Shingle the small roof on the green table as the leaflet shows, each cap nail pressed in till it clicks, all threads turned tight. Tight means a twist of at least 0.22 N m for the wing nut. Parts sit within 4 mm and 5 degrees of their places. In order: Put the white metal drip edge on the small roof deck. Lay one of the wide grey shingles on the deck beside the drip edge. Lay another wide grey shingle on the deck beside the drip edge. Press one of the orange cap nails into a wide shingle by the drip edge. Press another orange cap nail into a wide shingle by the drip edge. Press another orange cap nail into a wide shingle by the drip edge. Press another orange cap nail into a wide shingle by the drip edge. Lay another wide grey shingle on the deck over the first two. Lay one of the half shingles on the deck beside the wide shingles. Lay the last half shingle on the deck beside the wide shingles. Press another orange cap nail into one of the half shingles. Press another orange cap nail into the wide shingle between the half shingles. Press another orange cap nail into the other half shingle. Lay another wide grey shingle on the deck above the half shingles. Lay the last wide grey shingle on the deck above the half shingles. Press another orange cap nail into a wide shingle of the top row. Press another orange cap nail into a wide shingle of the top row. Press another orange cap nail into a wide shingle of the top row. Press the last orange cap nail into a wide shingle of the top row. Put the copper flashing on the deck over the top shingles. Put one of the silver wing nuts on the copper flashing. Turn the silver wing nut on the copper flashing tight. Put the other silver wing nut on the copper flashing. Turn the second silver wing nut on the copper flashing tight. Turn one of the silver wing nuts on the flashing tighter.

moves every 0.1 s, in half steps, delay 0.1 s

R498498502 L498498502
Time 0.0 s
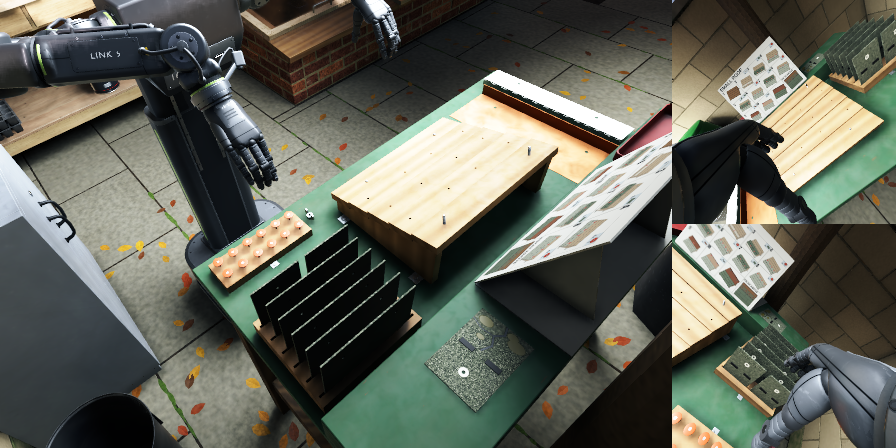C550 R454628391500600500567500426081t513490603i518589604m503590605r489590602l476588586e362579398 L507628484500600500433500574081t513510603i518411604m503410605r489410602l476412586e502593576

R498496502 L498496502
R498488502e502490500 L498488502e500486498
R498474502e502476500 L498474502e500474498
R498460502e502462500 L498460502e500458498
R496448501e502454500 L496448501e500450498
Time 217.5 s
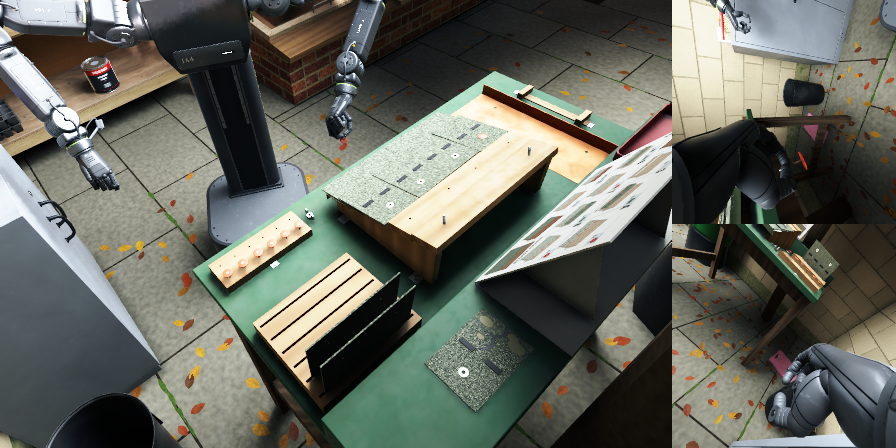C550 R328707468500600500568500427005t514527591i515552592m505536562r491534555l482533550e280602514 L489707505535576446584500554000t515467591i517457592m505463553r492464547l481465543e517623592

R498448502e500450498 L500448502e500450500
R500446502e500446498 L500446502e500446500
R500446502e500446498 L500446502e500446500
R500446502e500448498 L500446502e500446500
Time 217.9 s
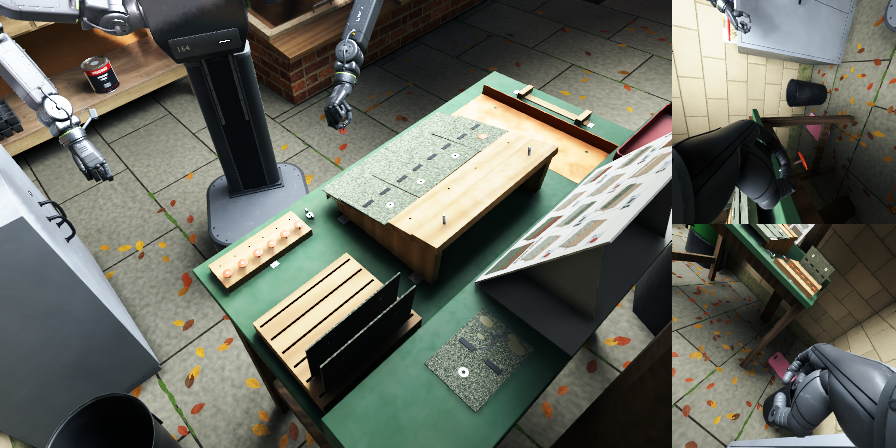C550 R328697468500600500568500427005t514527591i515552592m505536562r491534555l482533550e280593513 L489697505535576446584500554000t515467591i517457592m505463553r492464547l481465543e517614592

R500444502e500446500 L500444502e500446500
R500444502e500446500 L500444502e500446500
R500446502e500446498 L500446502e500446500
R500444502e500446500 L500444502e500446500
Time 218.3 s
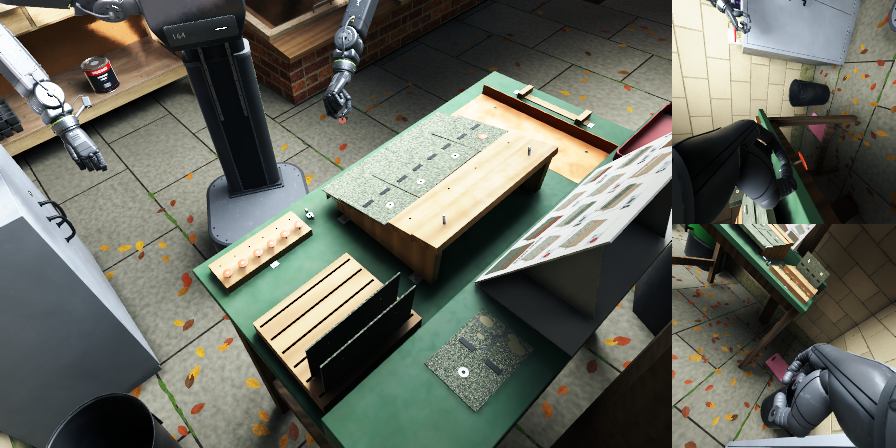C550 R328689468500600500568500427005t514527591i515552592m505536562r491534555l482533550e280584513 L489689505535576446584500554000t515467591i517457592m505463553r492464547l481465543e517605592

R500446502e500448498 L500446502e500446500
R500444502e500446500 L500444502e500444500
R500446502e500448498 L500446502e500448500
R500444502e500446500 L500444502e500446500
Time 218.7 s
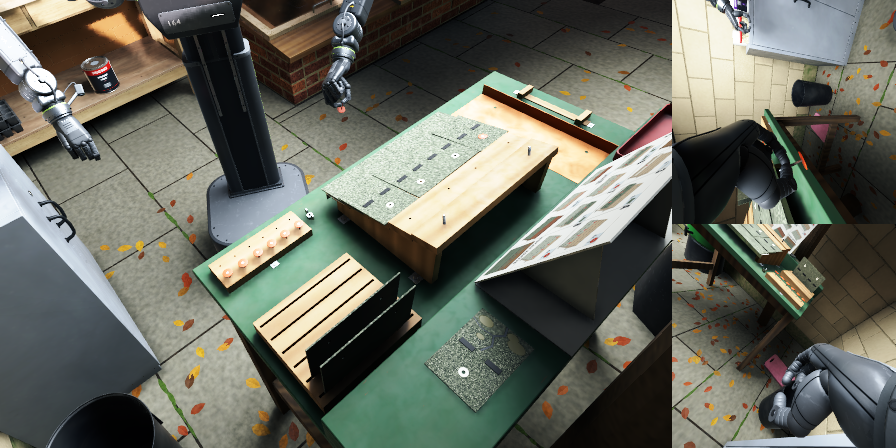C550 R328680468500600500568500427005t514527591i515552592m505536562r491534555l482533550e280574513 L489679505535576446584500554000t515467591i517457592m505463553r492464547l481465543e517595592

R500444502e500446500 L500444502e500446500
R500444502e500446500 L500444502e500446500
R500446502e500446498 L500446502e500446500
R500444502e500444498 L500444502e500444500
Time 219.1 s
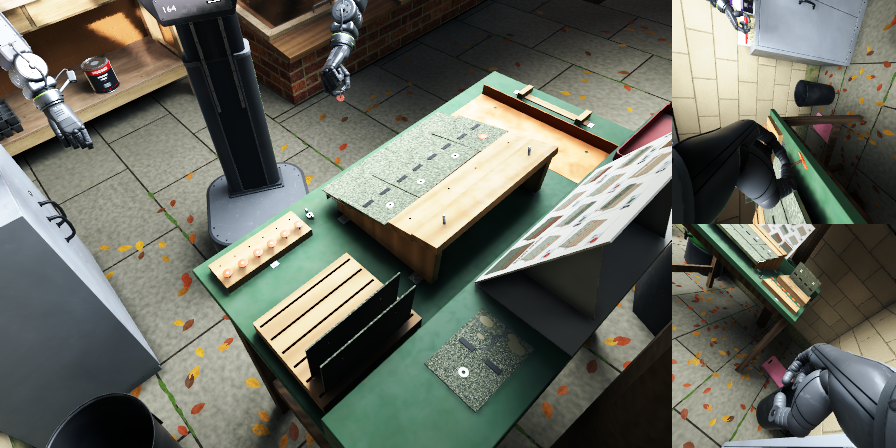C550 R328669468500600500568500427005t514527591i515552592m505536562r491534555l482533550e280565514 L489669505535576446584500554000t515467591i517457592m505463553r492464547l481465543e517586592

R498442502e500444498 L500442502e500444498
R498442502e500444500 L500442502e500444500
R500442502e500444500 L500442502e500444500
R500444502e500446498 L500444502e500446500
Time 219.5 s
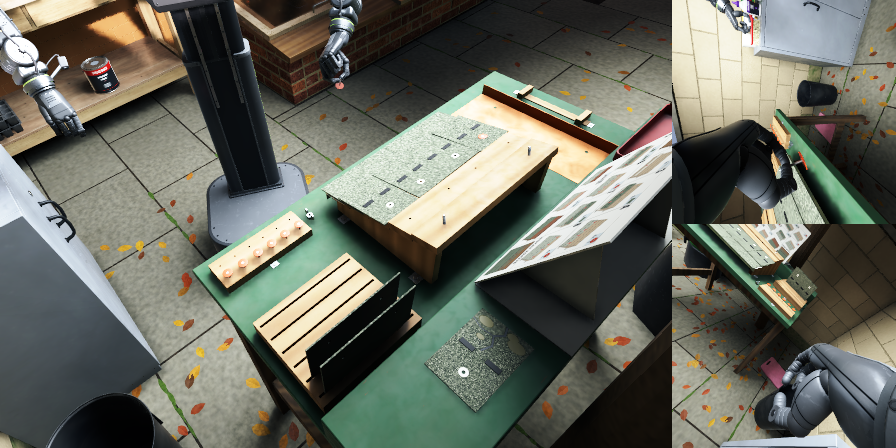C550 R328661468500600500568500427005t514527591i515552592m505536562r491534555l482533550e280556514 L489661505535576446584500554000t515467591i517457592m505463553r492464547l481465543e517577592

R500444502e500444498 L500444502e500444498
R500444502e500444498 L500444502e500444498
R500446502e500448498 L500446502e500446498
R500452502e498452498 L500452502e500452498
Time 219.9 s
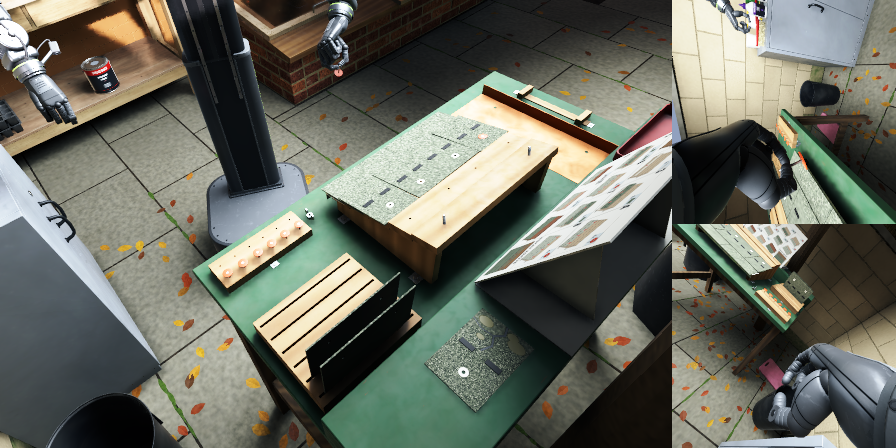C550 R328652468500600500568500427005t514527591i515552592m505536562r491534555l482533550e280546513 L489651505535576446584500554000t515467591i517457592m505463553r492464547l481465543e517567592

R500460502e497460495 L500460502e502460498
R500468502e499468496 L500468502e502468498
R500476502e498476498 L500476502
R500484502 L500484502
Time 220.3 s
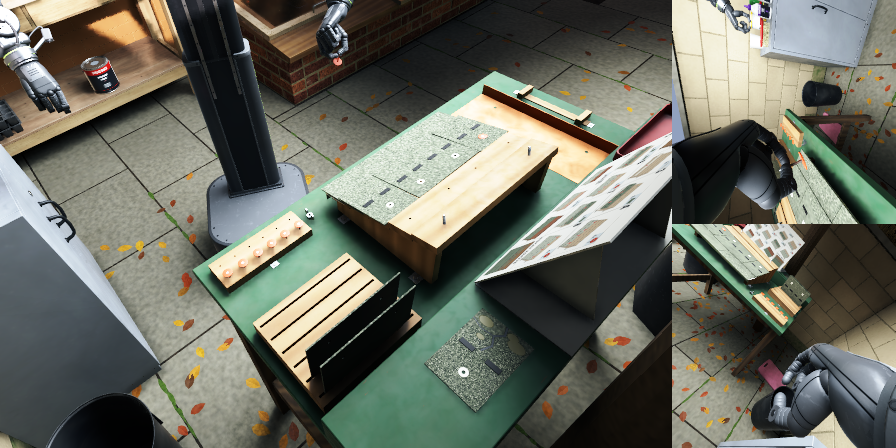C550 R328645468500600500568500427005t514527591i515552592m505536562r491534555l482533550e279541513 L489645505535576446584500554000t515467591i517457592m505463553r492464547l481465543e517561592

hold
hold
hold
hold
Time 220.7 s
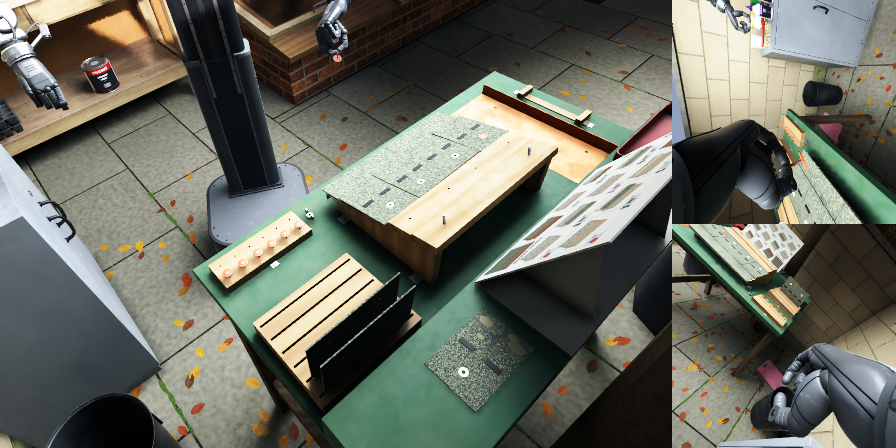C550 R328644468500600500568500427005t514527591i515552592m505536562r491534555l482533550e279540513 L489644505535576446584500554000t515467591i517457592m505463553r492464547l481465543e517560592

R500494502 L499494504
R500482502e500484500 L499482504e500484500
R500468502e500470500 L500468502e500470500
R500460502e500460498 L500460502e500462498
R498464502e500466498 L500466502e500468498
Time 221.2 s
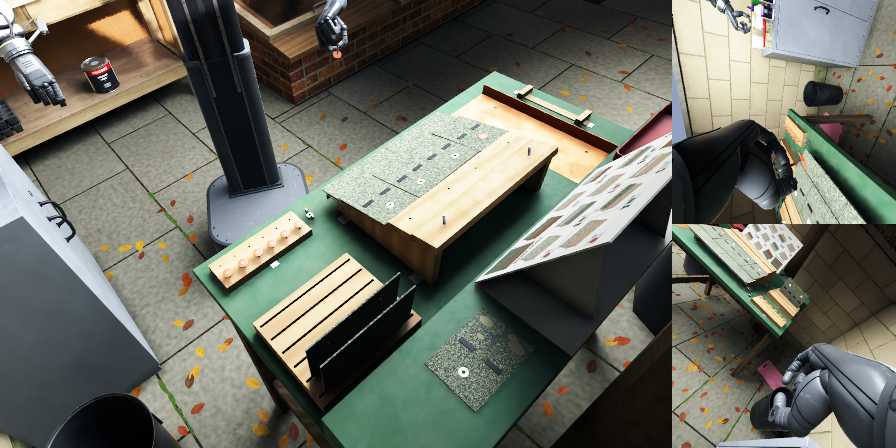C550 R328639468500600500568500427005t514527591i515552592m505536562r491534555l482533550e279536513 L489639505535576446584500554000t515467591i517457592m505463553r492464547l481465543e517556592

hold
L500490502
hold
hold
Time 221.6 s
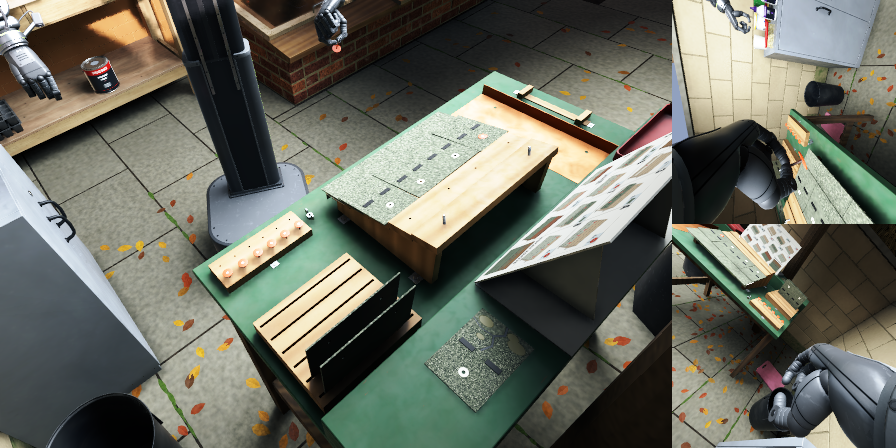C550 R328637468500600500568500427005t514527591i515552592m505536562r491534555l482533550e279533513 L489637505535576446584500554000t515467591i517457592m505463553r492464547l481465543e517554592

hold
hold
B503502502
B509506507
B516511513
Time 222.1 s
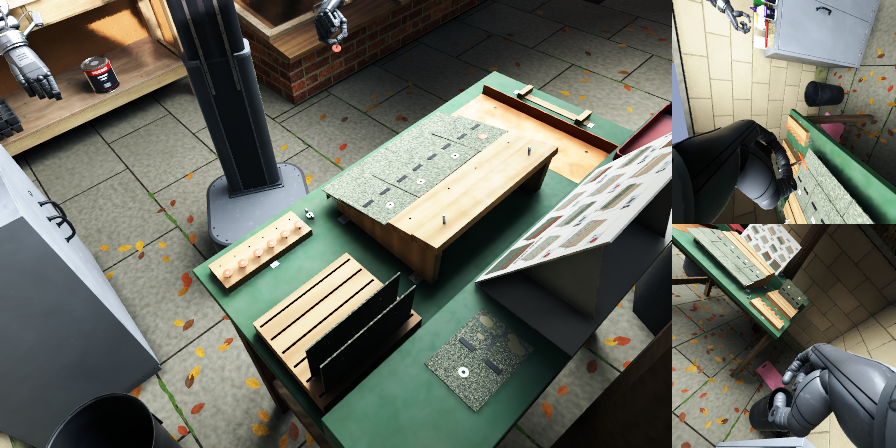C550 R328637467500600500568500427005t514527591i515552592m505536562r491534555l482533550e281533511 L489637505535576446584500555000t515467591i517457592m505463553r492464547l481465543e518554591

R507500497 B524517519
L507504495 B532522525
B539527530
B545531534
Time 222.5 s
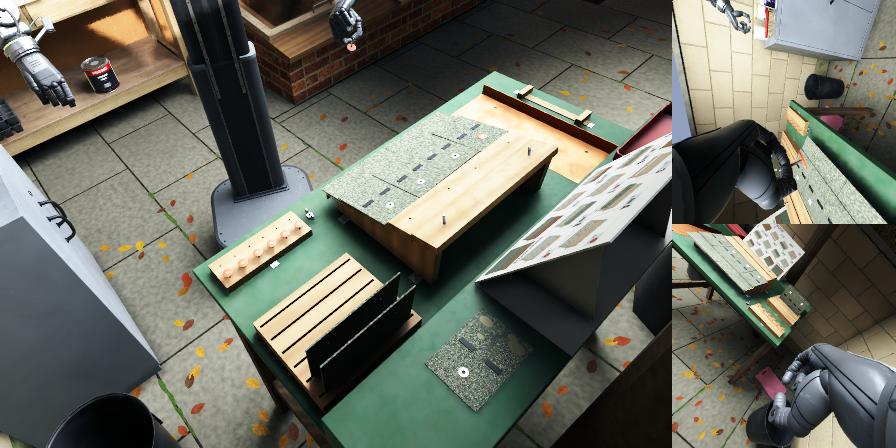C550 R345637455500600500573500431005t514527591i515552592m505536562r491534555l482533550e298533493 L504637503539576448580500560000t515467591i517457592m505463553r492464547l481465543e528554590

B549535538
L502500502500500502500 B553538542
B556540545
B558541546
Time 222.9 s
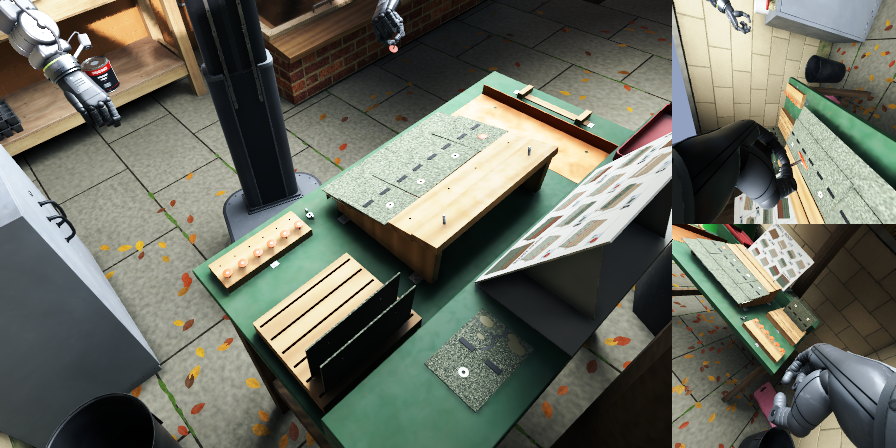C550 R385637431500600500581500441005t514527591i515552592m505536562r491534555l482533550e329533466 L535637499545576454572500570000t515467591i517457592m505463553r492464547l481465543e547554590

B558542546
B557542545
B556540544
L499498506 B554538542
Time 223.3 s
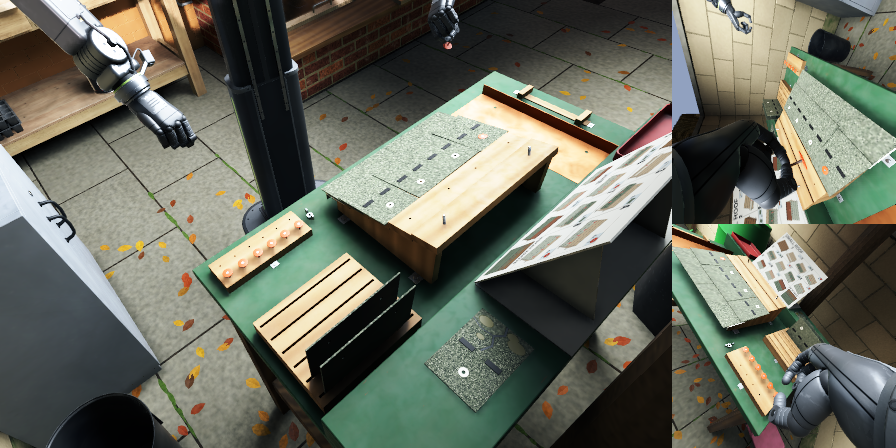C550 R423638415500600501587501451005t514527591i515552592m505536562r491534555l482533550e367533440 L564637500550577459563501578000t515467591i517457592m505463553r492464547l481465543e566554592

B550535539
B545532535
R495498503 B539527531
B532523526
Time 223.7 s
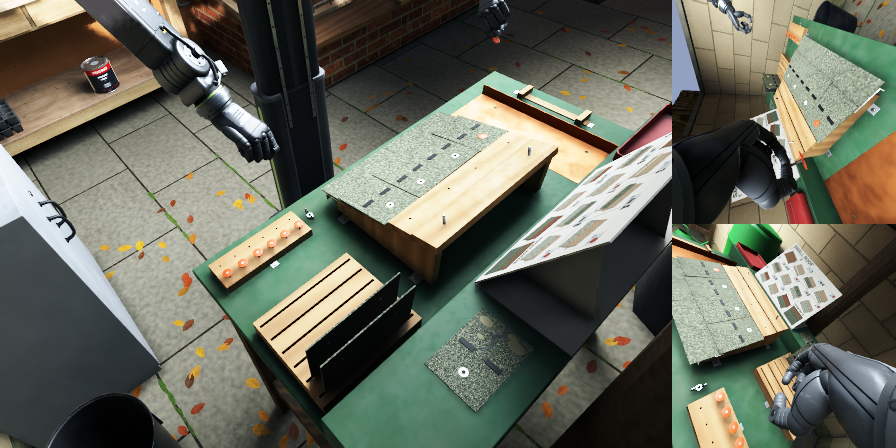C550 R463637403499600500593501462005t514527591i515552592m505536562r491534555l482533550e400533424 L594637504554577465553501585000t515467591i517457592m505463553r492464547l481465543e582554595

B525518520
B518512514
B510506507
hold
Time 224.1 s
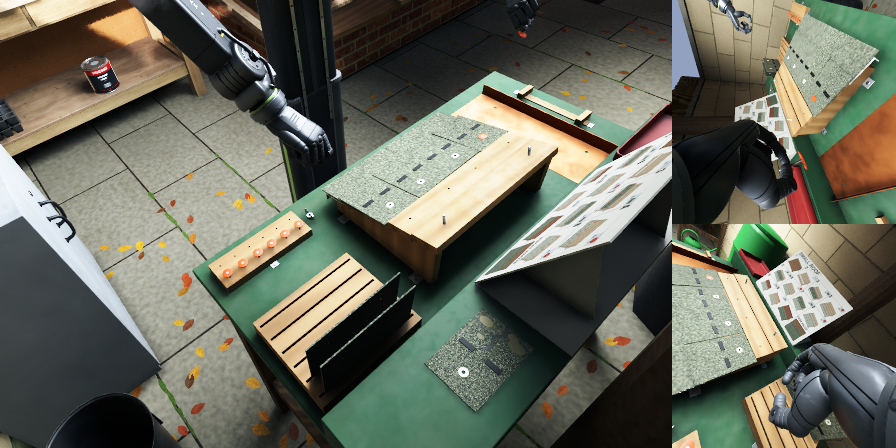C550 R478637400499600500594501466005t514527591i515552592m505536562r491534555l482533550e414533418 L604637507555577468549501587000t515467591i517457592m505463553r492464547l481465543e588554597

hold
hold
hold
hold
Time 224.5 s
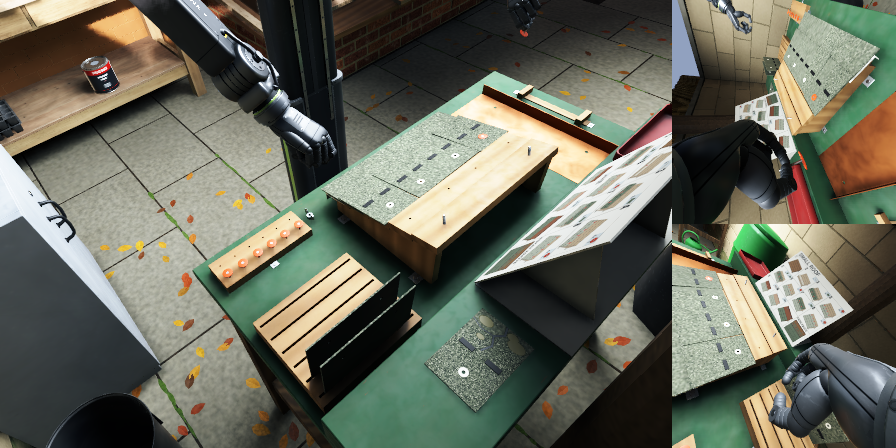C550 R477637400500600500594500466005t514527591i515552592m505536562r491534555l482533550e414533418 L603637507556576468549501587000t515467591i517457592m505463553r492464547l481465543e588554597

hold
hold
hold
hold
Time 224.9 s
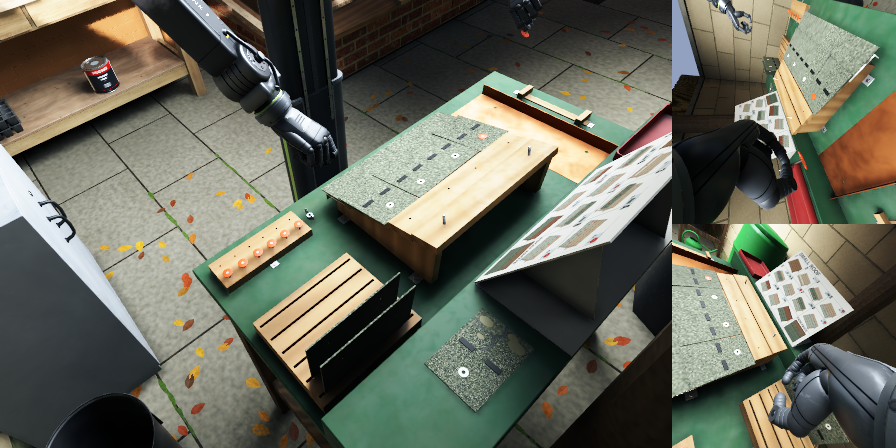C550 R478637400499600500594501466005t514527591i515552592m505536562r491534555l482533550e414533418 L604637507556577468549501587000t515467591i517457592m505463553r492464547l481465543e588554597

hold
hold
hold
R498500502500502500500
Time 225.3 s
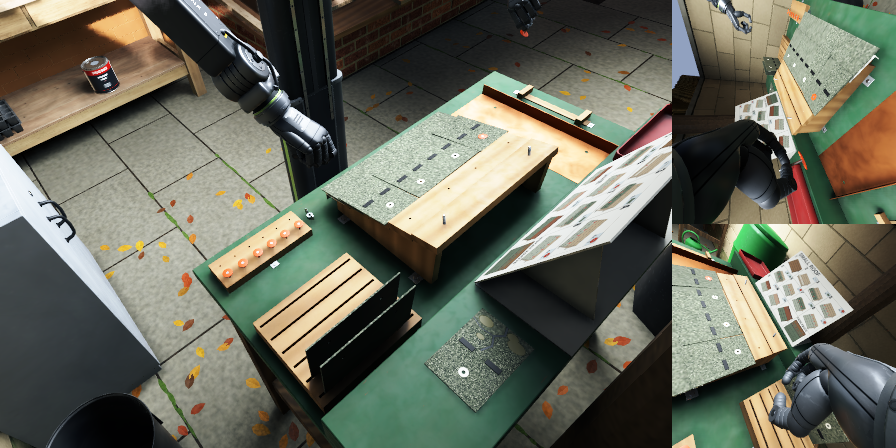C550 R478637400500600500594500466005t514527591i515552592m505536562r491534555l482533550e414533418 L603637507556577468549501587000t515467591i517457592m505463553r492464547l481465543e588554597

R493504505503508495500
R486510507511518488500
R482522516519532480500
R485536529529544470500e424586526
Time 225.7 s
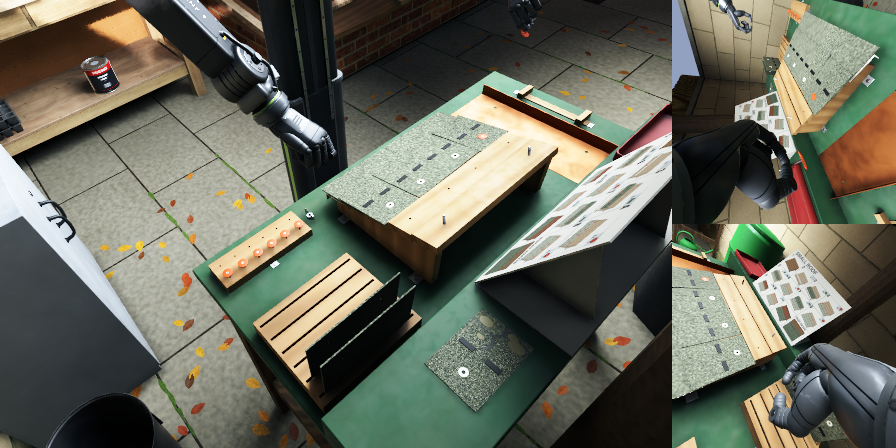C550 R477638401504600504592498461005t514527591i515552592m505536562r491534555l482533550e408537419 L604637507556577468549501587000t515467591i517457592m505463553r492464547l481465543e588554597

R505550552540550460500e419616531
R536558576550550452500
R574560601559544448500
R611550619564534445500e477682528
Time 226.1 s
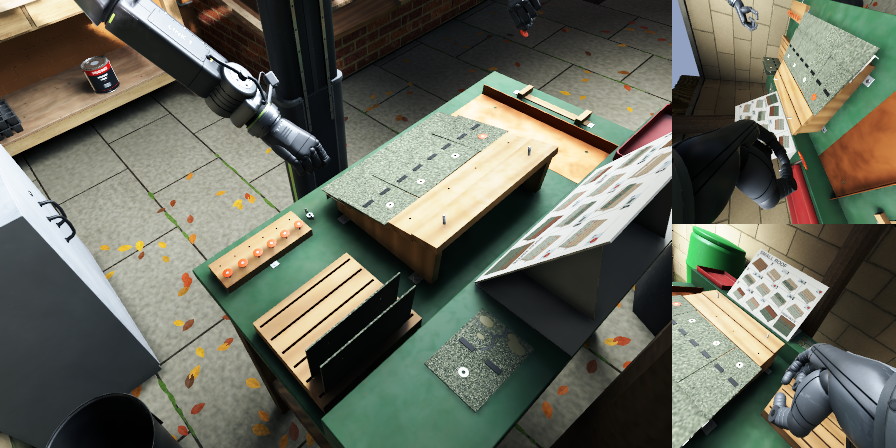C550 R479646410530593522575491435005t514527591i515552592m505536562r491534555l482533550e396560425 L603637507556577468549501587000t515467591i517457592m505463553r492464547l481465543e588554597

R635532631563522447500e508676520
R644510633558512452500e534658512
R632492622550502458500e548630505
R605484599538498468500e547596502
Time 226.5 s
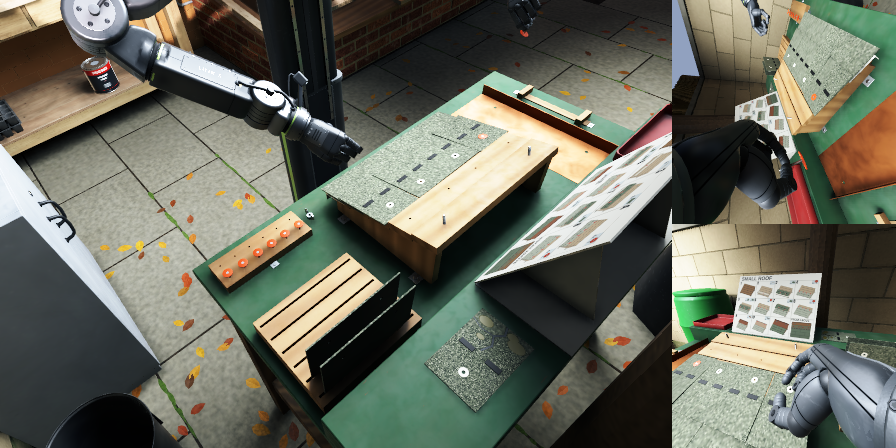C550 R502651432559567546564497423005t514527591i515552592m505536562r491534555l482533550e399587427 L603637507556577468549501587000t515467591i517457592m505463553r492464547l481465543e588554597

R567484566523496479500
R533490536
hold
hold
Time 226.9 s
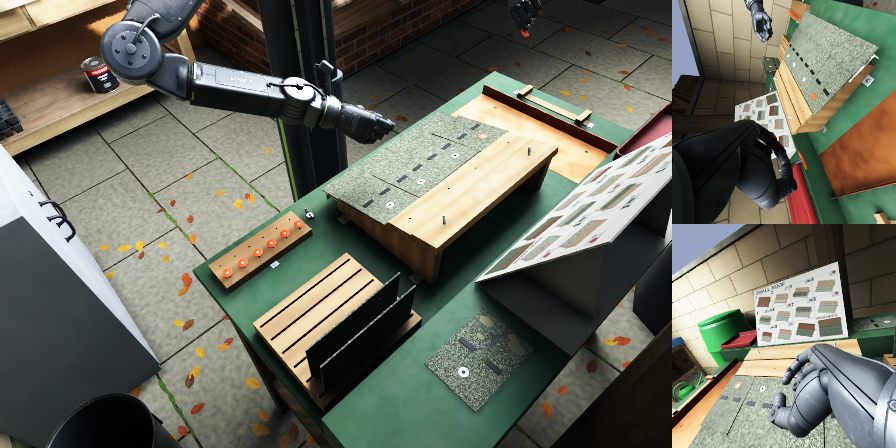C550 R514649444565552555565500424005t514527591i515552592m505536562r491534555l482533550e404595428 L604637507556577468549501587000t515467591i517457592m505463553r492464547l481465543e588554597

hold
hold
R502500502t500497500i499503500 L493500496501496504500
R505504505502500500500t500494501i499506500 L484502490502492509500
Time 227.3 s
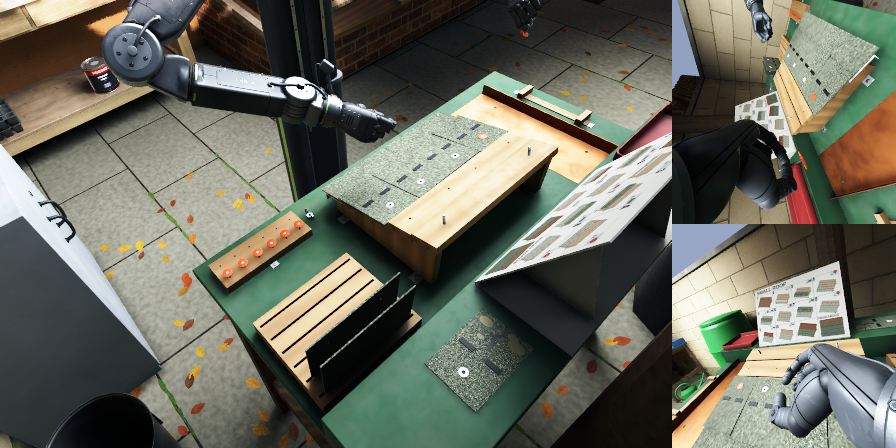C550 R514649444565552555565500424007t514525591i515554592m505536562r491534555l482533550e404595427 L603637507555577469548501587000t515467591i517457592m505463553r492464547l481465543e589554597

R513510513 L468508478502486517500
R522518519t500496500 L456512468505480524500
R529524527 L445516461506476528500
R532526530 L440518458507472532500
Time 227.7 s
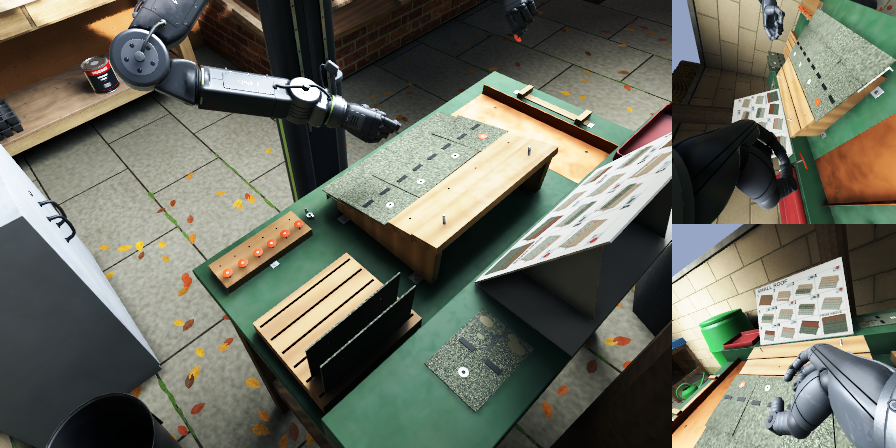C550 R518651446565552556565500424014t514521591i514558592m505536562r491534555l482533550e407599427 L597639502549584475539504592000t515467591i517457592m505463553r492464547l481465543e592559594

R532526532 L436518457509472535500
R530524529 L434518456508472537500
R523520524 L434518456509472535500
R515514516 L436518457509472535500
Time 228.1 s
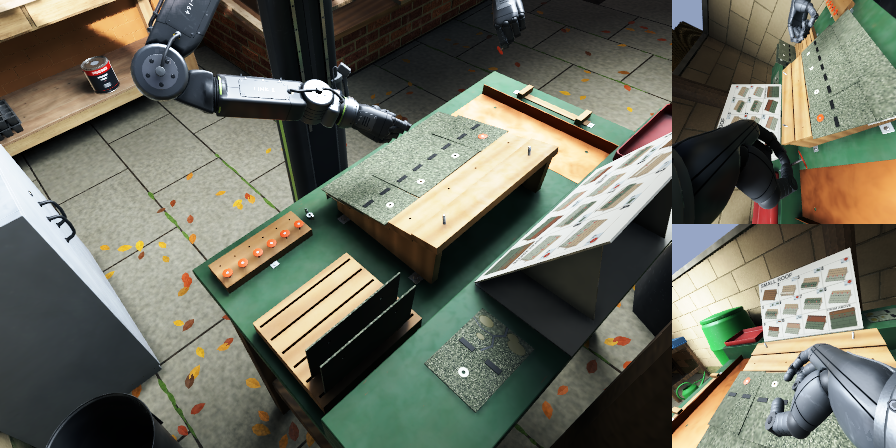C550 R523655451565551556565500424014t514520591i514558592m505536562r491534555l482533550e412606428 L586643495534593487522506597000t516468591i517457592m505463553r492464547l481465543e593575591

R506508510 L436518455507470534500
L436518455507470534500
R500500502 L438520455507470534500
L438520455507472534500
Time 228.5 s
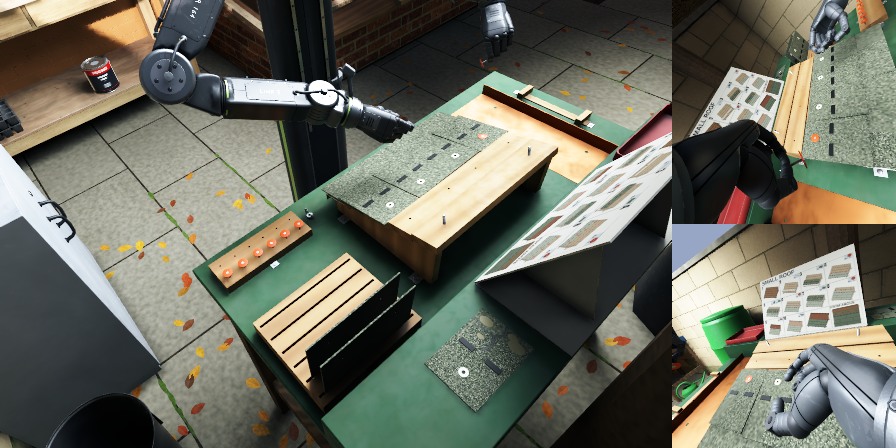C550 R524657452565552556565500424014t514520591i514558592m505536562r491534555l482533550e413607429 L574647487513599496501504600000t516468591i517457592m505463553r492464547l481465543e591592584

L440520458504474536500
L443518461500474537500
L448516466494476538500
L450516468488476536500
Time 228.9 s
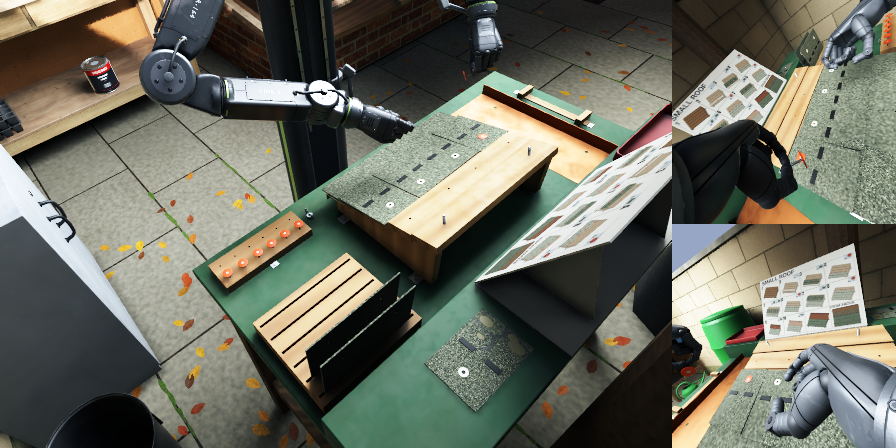C550 R524657452565552556565500424014t514520591i514558592m505536562r491534555l482533550e413607429 L564650480492600496486503599000t516468591i517457592m505463553r492464547l481465543e587604577

L451516471486478536500t501495498i500506496
L453518471483478537500
L453518471483478537500
L453518471483478537500
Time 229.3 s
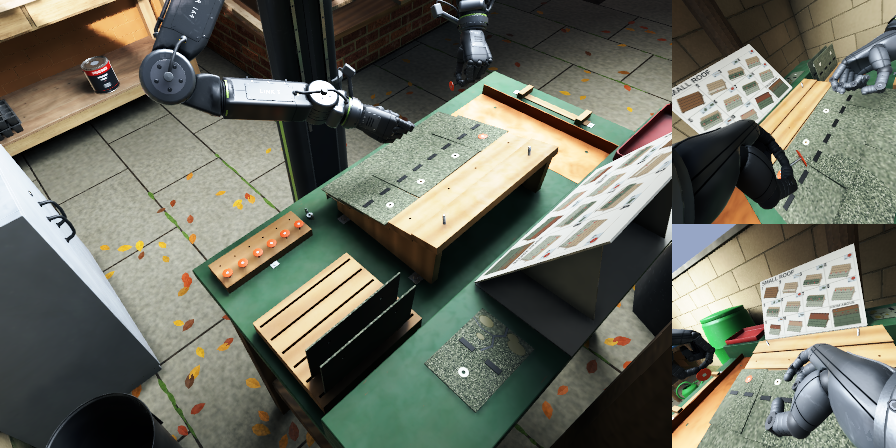C550 R524657452565552556565500424014t514520591i514558592m505536562r491534555l482533550e413607429 L556653474472595485472507596000t516468591i516457592m505463553r492464547l481465543e582612576

L453518471483478537500
L453518471483478537500
L453518471483478537500
L453520471483478537500
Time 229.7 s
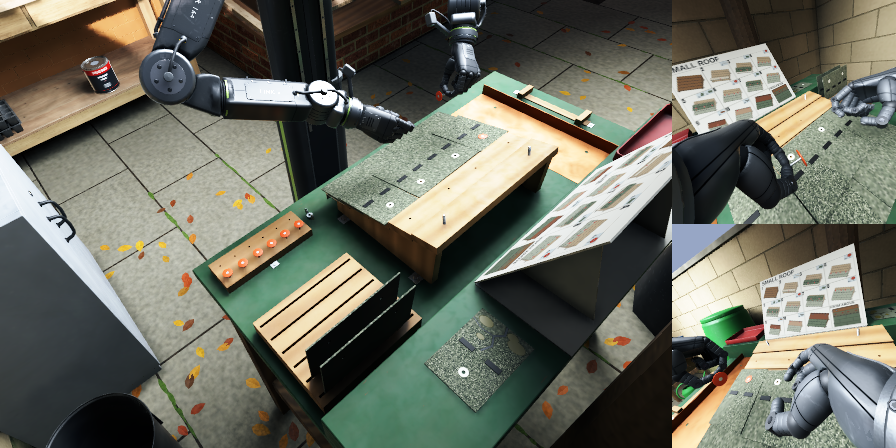C550 R524657452565552556565500424014t514520591i514558592m505536562r491534555l482533550e413607429 L548656469457586474460508591000t516468591i516457592m505463553r492464547l481465543e573619576

L451520471483478537500
L451520473483478537500
L451520473483478537500
L451520473483478537500
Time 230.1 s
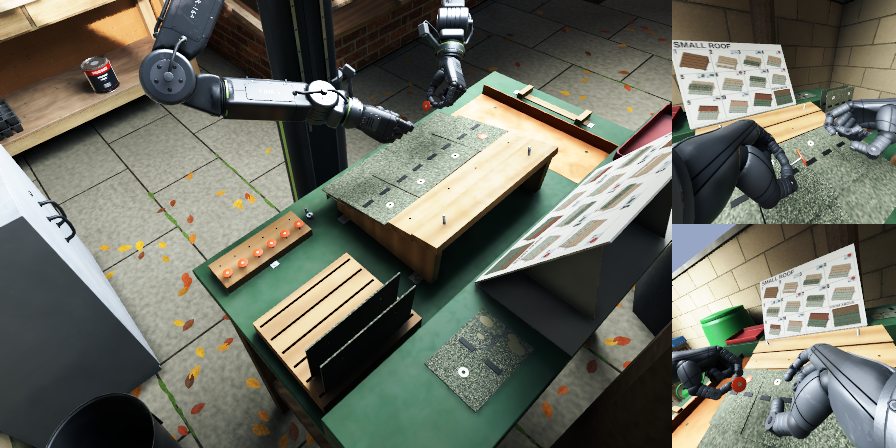C550 R524657452565552556565500424014t514520591i514558592m505536562r491534555l482533550e414607429 L539659463442570458446506584000t516468591i516457592m505463553r492464547l481465543e562626576

L453518473484478535500
L457518474486480534500
L466514480488484526500
L474510486492488519500
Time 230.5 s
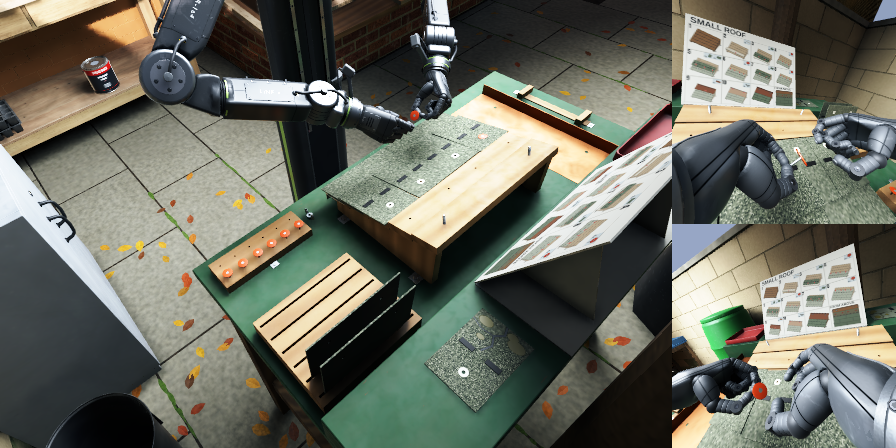C550 R524657452565552556565500424014t514520591i514558592m505536562r491534555l482533550e414607429 L532662458436556447437501578000t516468591i516457592m505463553r492464547l481465543e550631574

hold
hold
L498500502
hold
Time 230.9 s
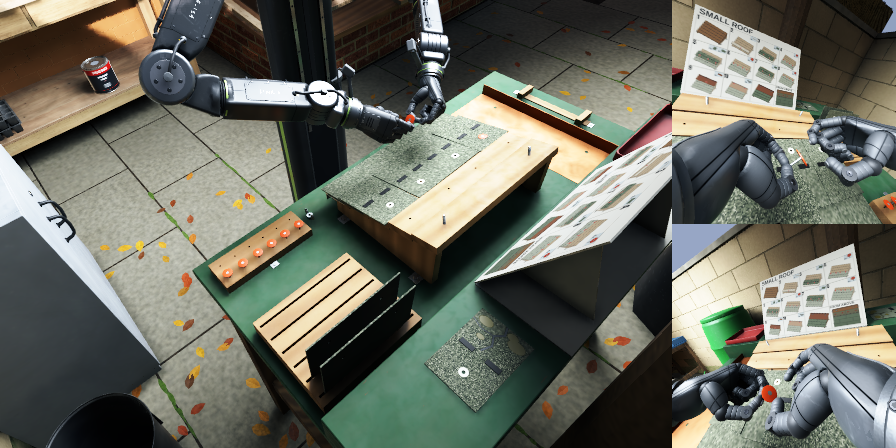C550 R524657452565552556565500424014t514520591i514558592m505536562r491534555l482533550e414607429 L530662457435552444435500576000t516468591i516457592m505463553r492464547l481465543e547632574

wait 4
L499498504
R501498504
hold
Lt500495497i501505497
R500498502
